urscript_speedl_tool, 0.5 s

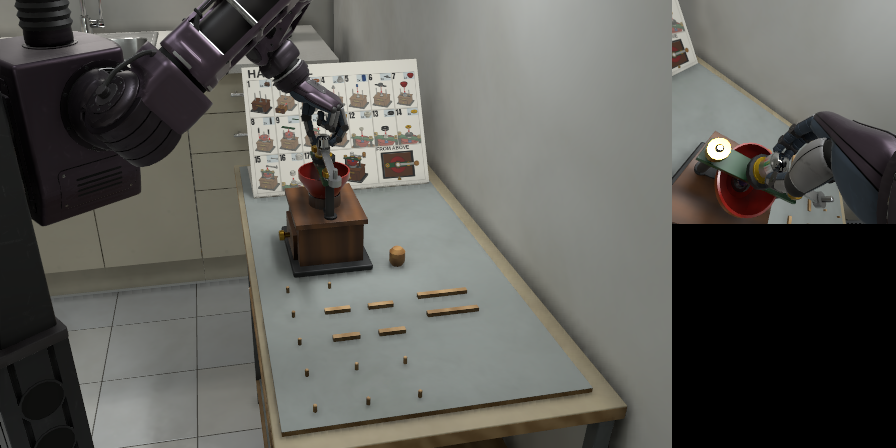R -22 414 1126, 1 100 -1, 100 -1 1, 21, tips 13 21 105, 21 55 105, 5 54 105, -9 36 47, -18 35 43. Base. Camera 656, 0 46 89, 100 0 0

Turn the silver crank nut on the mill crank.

speedl(in_tool([0.001, 0.001, 0.002, 0.01, -0.01, -1.97]), a=5)
rq_move(150)
set_thumb([0.000, -0.022, 0.000])
set_index([0.000, 0.016, 0.001])
set_middle([0.000, 0.021, 0.000])
set_ring([0.001, -0.003, 0.009])
set_little([0.001, -0.004, 0.006])
set_base([0.000, 0.000, 0.000])
